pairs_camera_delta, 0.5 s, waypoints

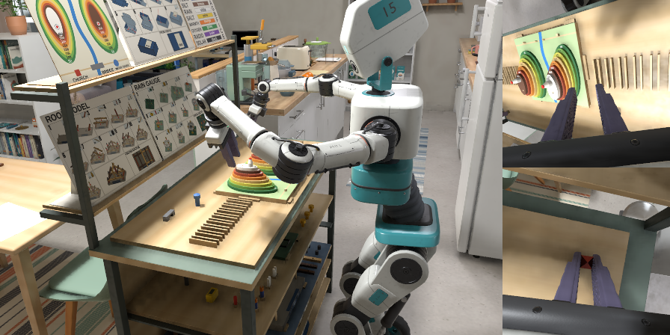R -18 -159 2169, -32 83 46, 31 -37 88, 18. L -55 -29 1406, 21 63 75, -31 77 -56, 32. Base. Camera 1574, -4 -93 -38

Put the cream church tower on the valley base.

R: position x=+9 y=-28 z=-64 rotation rx=+0.1 ry=+0.0 rz=+0.1 grip=-18 | L: position x=-57 y=+37 z=+52 rotation rx=-8.7 ry=+13.1 rz=+17.3 | base forward=+0 left=+0 turn_left=+0.0
